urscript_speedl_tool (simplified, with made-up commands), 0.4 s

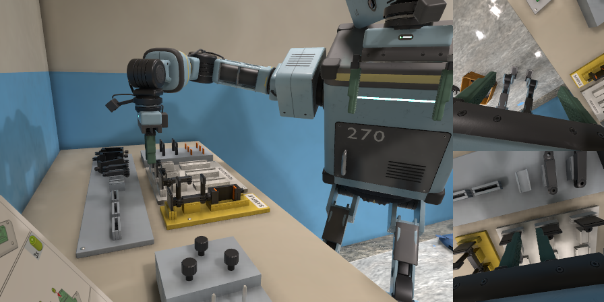R -192 215 707, 0 100 0, -36 0 93, 27. L 271 51 463, 0 100 0, -87 0 49, 110. Base. Camera 300, 1 27 96, 100 -2 0

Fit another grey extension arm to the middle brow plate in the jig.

right: speedl(in_tool([0.170, 0.120, 0.035, 0.00, 0.00, 0.00]), a=5)
right: rq_move(193)
left: speedl(in_tool([0.000, 0.000, 0.000, 0.00, 0.00, 0.00]), a=5)
left: rq_move(0)
set_base([0.000, 0.000, 0.000])
